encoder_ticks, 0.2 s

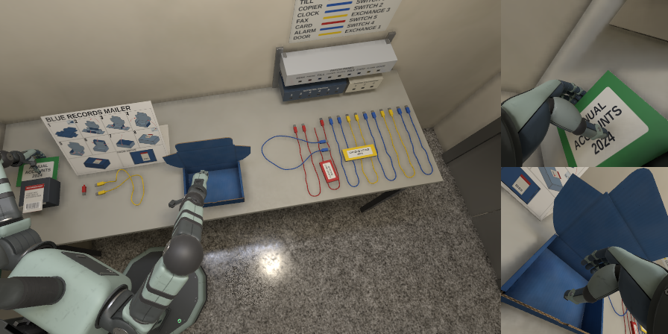R joints 138 16 20 116 6 13 -30, 525 -117 988, 7 3 -100, 90 42 7, 55, tips 13 6 105, 18 73 106, 3 74 105, -10 74 102. L joints 122 40 -55 92 -37 2 -9, 316 615 871, -18 -13 -97, -78 -58 22, 71, tips 13 2 105, 18 -81 105, 3 -81 105, -11 -81 102. Torso joints 764. Base. Camera 314 -446 2084, 32 16 -94, 45 -90 0
3615,2235,2271,3365,2120,2191,1704,55,13,6,105,18,73,106,3,74,105,-10,74,102,3440,2505,1421,3096,1632,2066,1946,71,13,2,105,18,-81,105,3,-81,105,-11,-81,102,764,0,0,2048

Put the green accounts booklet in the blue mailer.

3615,2235,2271,3365,2120,2191,1704,55,13,5,105,18,73,106,3,74,104,-10,74,102,3440,2505,1421,3096,1632,2064,1946,69,13,2,105,18,-81,106,4,-78,106,-10,-80,102,764,0,0,2048
